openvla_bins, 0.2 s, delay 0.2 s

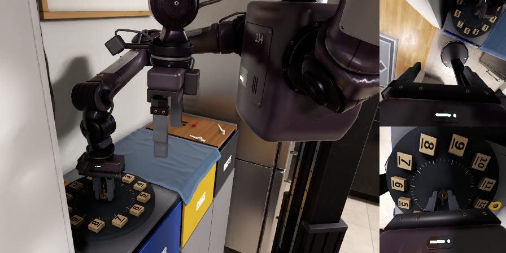R -237 189 789, -5 91 40, -99 -8 6, 23. L -35 12 492, -5 91 41, 15 -39 91, 110. Base. Camera 553, 5 -91 -40

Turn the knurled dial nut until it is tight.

128 128 128 124 201 161 33 128 128 128 128 128 128 255 128 128 128
